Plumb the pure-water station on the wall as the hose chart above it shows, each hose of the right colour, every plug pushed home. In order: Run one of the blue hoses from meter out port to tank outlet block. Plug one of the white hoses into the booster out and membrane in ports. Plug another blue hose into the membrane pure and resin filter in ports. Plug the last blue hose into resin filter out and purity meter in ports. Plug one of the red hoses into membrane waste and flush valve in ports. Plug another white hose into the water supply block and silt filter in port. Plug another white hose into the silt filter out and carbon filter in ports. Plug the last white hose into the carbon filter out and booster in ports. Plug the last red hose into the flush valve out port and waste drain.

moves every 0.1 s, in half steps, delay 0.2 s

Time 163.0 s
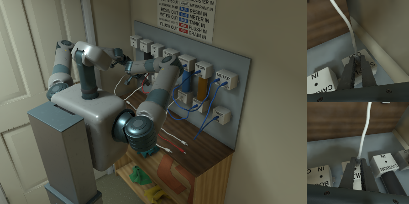C531 R484706651531571563441462571014e518632549 L455708706529573562442462572014e365634622

hold
hold
hold
hold
L501496497
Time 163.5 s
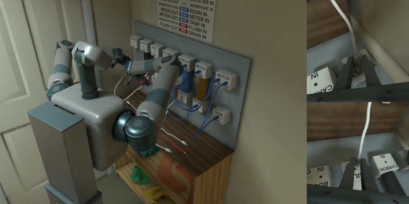C531 R484706651531571563441462571014e518632549 L456708707530573562442463572024e365634622

hold
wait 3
L499488491
L497478485
R501498497 L487462473503498501500
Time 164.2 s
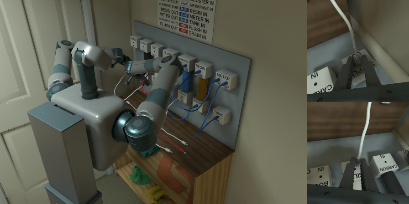C531 R484706651531571563441462571014e518632549 L455708706530573562441463572024e365634622

R502500496 L472450461501496502500
R503502498502500499500 L444442451500492500500
R506502498 L421442441500488500500
R506504498 L399450439500480500500e411486465
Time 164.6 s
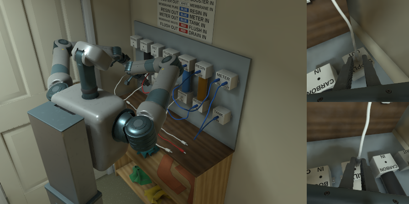C531 R484707651531571563441462571014e518632549 L452701702528573563440462571024e359632620

R507504500 L386460438500474500500e409496463
R507504500 L375474443500468500500e411520465
R508502502 L369484445498462501500e413532466
L364492445498458501500
